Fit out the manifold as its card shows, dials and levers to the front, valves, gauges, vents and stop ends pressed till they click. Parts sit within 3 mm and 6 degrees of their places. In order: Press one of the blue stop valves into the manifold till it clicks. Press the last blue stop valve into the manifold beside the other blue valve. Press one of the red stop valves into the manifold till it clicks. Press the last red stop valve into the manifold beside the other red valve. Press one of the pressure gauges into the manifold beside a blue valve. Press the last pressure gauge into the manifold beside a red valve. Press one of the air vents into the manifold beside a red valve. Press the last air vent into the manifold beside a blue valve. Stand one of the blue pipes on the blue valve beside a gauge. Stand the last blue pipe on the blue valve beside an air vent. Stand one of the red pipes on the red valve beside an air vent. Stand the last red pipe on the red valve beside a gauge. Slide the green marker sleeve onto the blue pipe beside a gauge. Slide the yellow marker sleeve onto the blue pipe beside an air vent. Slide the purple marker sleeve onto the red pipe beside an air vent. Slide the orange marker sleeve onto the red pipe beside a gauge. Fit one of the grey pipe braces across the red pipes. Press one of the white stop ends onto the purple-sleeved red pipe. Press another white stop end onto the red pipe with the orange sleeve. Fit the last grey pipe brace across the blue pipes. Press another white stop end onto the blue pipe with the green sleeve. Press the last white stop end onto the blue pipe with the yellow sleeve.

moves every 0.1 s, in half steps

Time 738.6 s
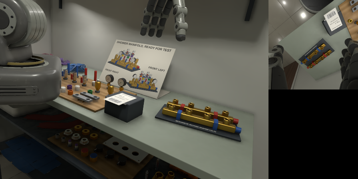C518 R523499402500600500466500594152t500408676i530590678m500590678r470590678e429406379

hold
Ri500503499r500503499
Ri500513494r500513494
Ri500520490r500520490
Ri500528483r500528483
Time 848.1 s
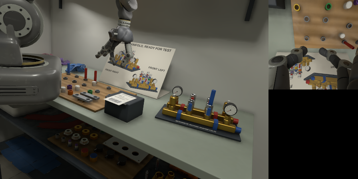C518 R482541491496600503416495555030t500472676i530619662m500526678r470624657e465420408

R415508563500500500500
R415508563
R415508563
R415508563
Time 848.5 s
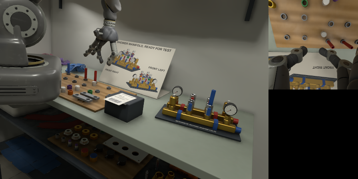C518 R463543505496600502417495555030t500472676i530619662m500526678r470624657e462424419

R415506563
R415506563
R415508563
R415508563
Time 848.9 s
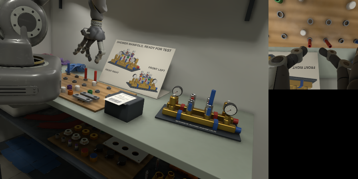C518 R444544520496600502417495555030t500472676i530619662m500526678r470624657e457429431

R415508563
R415508563
R415508563
R415510563
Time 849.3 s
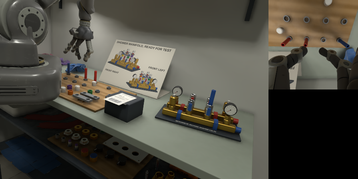C518 R425546534496600502417495555030t500472676i530619662m500526678r470624657e449438445

R415514563
R417518561
R422520558
R435524548
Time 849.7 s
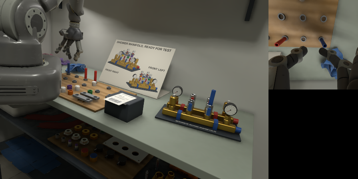C518 R407550548496600501417495555030t500472676i530619662m500526678r470624657e438450457

R456530533
R477524518
R491510507
hold
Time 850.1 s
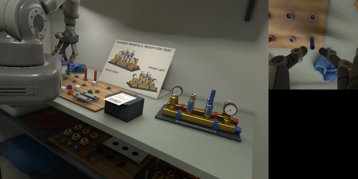C518 R400555553496600502416495555030t500472676i530619662m500526678r470624657e433457462

R502498498500500500500
hold
hold
R500516500502498498500
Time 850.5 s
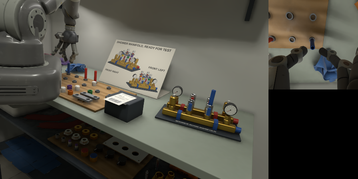C518 R400555553496600502416496555030t500472676i530619662m500526678r470624657e433457462

R502532500
R500540498i500503497
R500536498t500504500i500506495m500496500e509518510
R500524498t500505500m500495500
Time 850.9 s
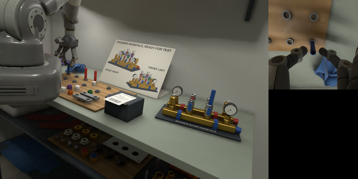C518 R400563552497600502416496554029t500473676i530619662m500525678r470624657e434460463

R502514500t500505500m500495500
Rt500505500m500495500
R500504500t500505500m500495500
R500500500t500505500m500495500
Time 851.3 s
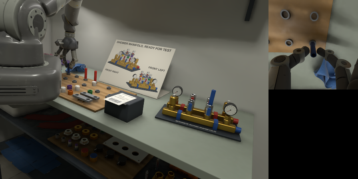C518 R401565553497600503416496554017t500479676i530625657m500519678r470624657e434461464

Rt500505500m500495500
R500496500t500505500m500495500
Rt500502499m500496498
Rt500506497i500497503m500489495r500495504
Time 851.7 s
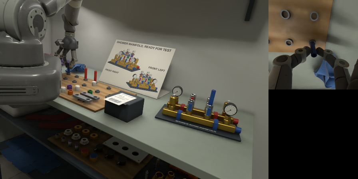C518 R401565553497600503416496554011t500482676i530625657m500516679r470624657e434461464

Rt500510495i500493506m500482491r500493506
R500496498t500512495i500491508m500481492r500493506
R500482498i500492506r500492506
R500462498i500492506r500492506
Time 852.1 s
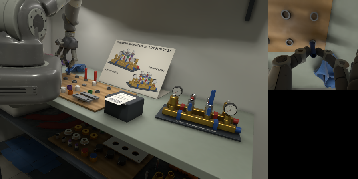C518 R401563553497600503416496554009t500483675i530616664m500515677r470617663e434460463

R510438491i500493505r500492506
R521420483r500492505
R542422466r500492505
R563436452i500501499r500492505
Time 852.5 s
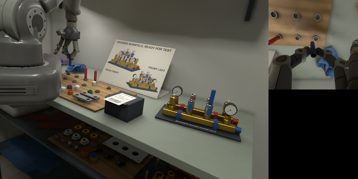C518 R405548549497600503416495554009t500483675i530606671m500515678r470607670e438449457

R577454442r500492505
R581468436
R586480433
R586486433
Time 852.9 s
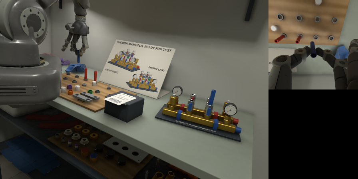C518 R423540535497600504416495554009t500483675i530603673m500515678r470599675e448436443

R586492433
R586496433
R586496433
R586494433
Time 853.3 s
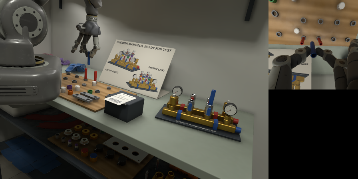C518 R442539520496600503416495554009t500483675i530603674m500515678r470599675e455427429

R586496433
R586496435
R586496435
R584496433
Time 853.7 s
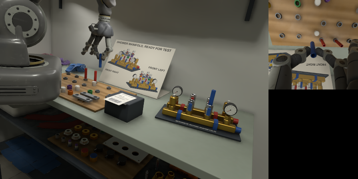C518 R461538505496600503416495554009t500483675i530603674m500515678r470599675e459421416

R584496433
R584496435500500502500
R586496435
R588496433
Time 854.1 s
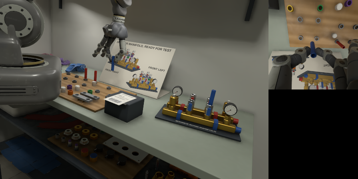C518 R480537491495600504416494554009t500483675i530603674m500515677r470599675e462418405

R586496433
R586496435
R586498435
R586498433
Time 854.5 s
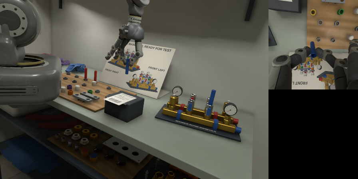C518 R499536476495600504416494554009t500483675i530603674m500515677r470599675e464417397

R584496433
R584494433
R586496435
R586498435
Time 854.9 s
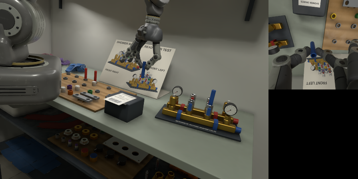C518 R518535461495600504416494554009t500483675i530603674m500515677r470599675e468417391

R584498435
R586496433
R586496433500502500500
R586498433
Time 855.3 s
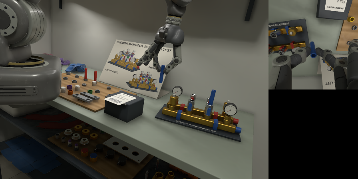C518 R537534446495600504416494554009t500483675i530603674m500515677r470599675e474420386

R586502433
R584504435
R581510436
R574516443
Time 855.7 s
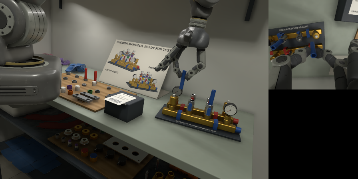C518 R556535431495600504416493554009t500483675i530603674m500515677r470599675e483425381

R553524460
R530528477
R512520490
hold
